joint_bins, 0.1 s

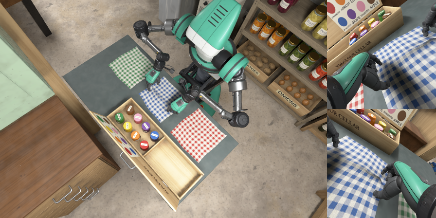R joints 83 53 -61 137 49 -91 78, 477 -95 19, 2 14 -99, 100 -3 2, 40, tips 15 9 125, 15 84 125, 6 44 74, -10 40 66, -21 39 60. L joints 70 51 -48 135 49 -90 63, 486 100 18, 0 -14 -99, -99 10 -2, 40, tips 15 -9 125, 16 -84 125, 6 -43 74, -10 -41 66, -21 -39 59. Torso joints 112. Base. Camera 922 387 1264, -29 -24 -93, -73 68 5

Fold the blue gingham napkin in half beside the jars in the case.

127 128 128 128 127 129 128 104 128 128 128 128 128 128 128 128 128 128 128 128 128 128 128 127 128 128 128 127 129 128 106 128 128 128 128 128 128 128 128 128 128 128 128 128 128 128 128 128 128 128
